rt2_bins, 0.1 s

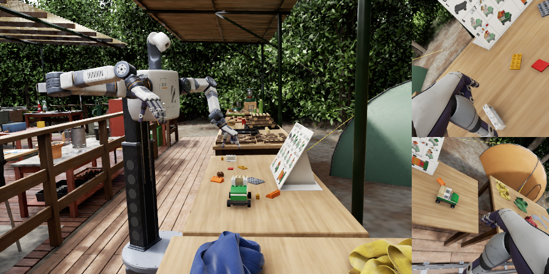R 359 -451 356, 0 0 -100, 100 0 0, 96, tips 15 -12 123, 21 106 124, 4 106 125, -13 107 122, -28 104 102. L 336 363 101, 0 -1 -100, -100 -10 0, 66, tips 15 8 124, 15 -102 125, 6 -43 74, -10 -40 66, -21 -39 60. Base. Camera 1135 -1437 468, -47 87 -15, 88 47 -4

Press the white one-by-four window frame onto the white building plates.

0 128 128 128 128 128 128 0 128 128 128 128 128 128 128 128 128 128 128 128 128 128 128 126 132 128 128 128 141 80 128 128 128 128 128 128 128 128 128 128 128 128 128 128 128 128 128 128
